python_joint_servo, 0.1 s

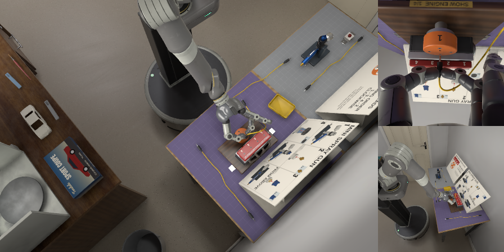R joints 36 45 23 130 -2 -50 -93, 661 -71 102, 83 8 -56, -9 100 1, 3, tips 0 -17 159, 30 101 175, 0 10 162, -30 101 175. Torso joints 841. Base. Camera 903 -377 1388, -30 10 -95, 56 82 -9
arm.servo_j([0.633, 0.780, 0.407, 2.269, -0.028, -0.881, -1.617])
arm.gripper.move(0.003)
arm.move_thumb(0.000, -0.017, 0.159)
arm.move_index(0.030, 0.101, 0.175)
arm.move_middle(0.000, 0.010, 0.162)
arm.move_ring(-0.030, 0.101, 0.175)
torso.move(0.841)
base.move(0.000, 0.000, 0.000)

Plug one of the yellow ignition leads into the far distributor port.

arm.servo_j([0.628, 0.799, 0.402, 2.264, -0.024, -0.897, -1.618])
arm.gripper.move(0.000)
arm.move_thumb(0.000, -0.008, 0.154)
arm.move_index(0.030, 0.107, 0.170)
arm.move_middle(0.000, -0.004, 0.153)
arm.move_ring(-0.030, 0.107, 0.170)
